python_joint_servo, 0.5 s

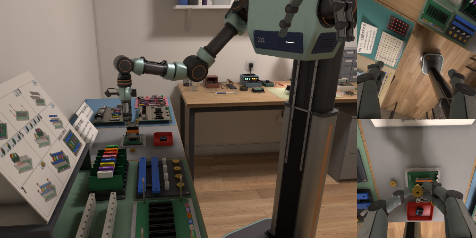R joints 33 16 68 13 -102 105, 578 -362 111, 0 0 -100, -36 -93 0, 25, tips 0 -22 145, 12 21 147, -12 21 147. L joints -2 146 113 -36 69 -77, 411 362 495, 0 0 -100, 0 -100 0, 126, tips 0 75 145, 12 -74 147, -12 -74 147. Torso joints 806. Base. Camera 948 782 526, -45 -83 -33, -88 48 0
right.servo_j([0.574, 0.271, 1.194, 0.232, -1.779, 1.837])
right.gripper.move(0.025)
right.move_thumb(0.000, -0.022, 0.145)
right.move_index(0.012, 0.021, 0.147)
right.move_middle(-0.012, 0.021, 0.147)
left.servo_j([-0.029, 2.555, 1.972, -0.632, 1.211, -1.338])
left.gripper.move(0.126)
left.move_thumb(0.000, 0.075, 0.145)
left.move_index(0.012, -0.074, 0.147)
left.move_middle(-0.012, -0.074, 0.147)
torso.move(0.806)
base.move(0.000, 0.000, 0.000)

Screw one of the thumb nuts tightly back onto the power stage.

right.servo_j([0.569, 0.274, 1.203, 0.238, -1.784, 0.703])
right.gripper.move(0.026)
right.move_middle(-0.012, 0.022, 0.147)
